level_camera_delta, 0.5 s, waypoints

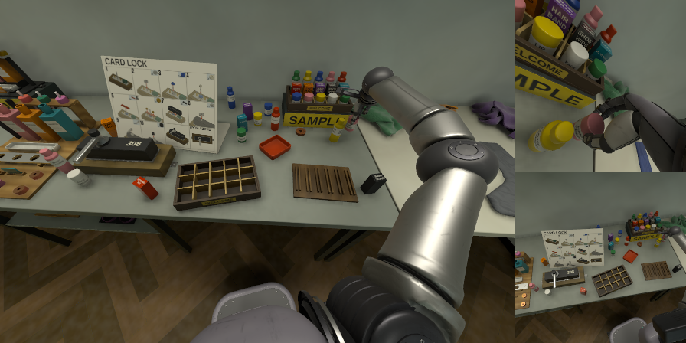R 366 396 568, 0 100 0, 57 0 82, 29, tips 12 17 104, 20 59 106, 5 58 105, -8 33 51. Base. Head -13 52. Camera 492, 0 79 62, 100 0 0

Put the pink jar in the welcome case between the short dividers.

R427411460500483499485t503521495i498488497m500492497r500501497 B500500500
